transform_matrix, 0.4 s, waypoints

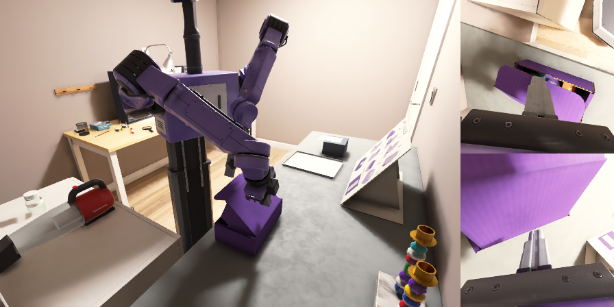R 538 -45 130, -19 42 -89, -36 81 46, 0. L 393 -73 169, 20 -43 -88, -36 80 -47, 0. Base. Camera 945 -444 535, -76 51 -41, 57 82 -2
right matrix: -0.914 -0.358 -0.190 0.538 -0.405 0.812 0.421 -0.045 0.003 0.462 -0.887 0.130; gripper: 0.000
left matrix: -0.912 -0.360 0.195 0.393 -0.410 0.805 -0.429 -0.073 -0.002 -0.471 -0.882 0.169; gripper: 0.000
base: 0.000 0.000 0.000

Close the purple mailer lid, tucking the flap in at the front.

right matrix: -0.913 -0.362 -0.189 0.531 -0.408 0.815 0.412 -0.050 0.005 0.453 -0.892 0.124
left matrix: -0.914 -0.357 0.191 0.390 -0.405 0.807 -0.430 -0.075 -0.001 -0.471 -0.882 0.163
base: 0.000 0.000 -0.001
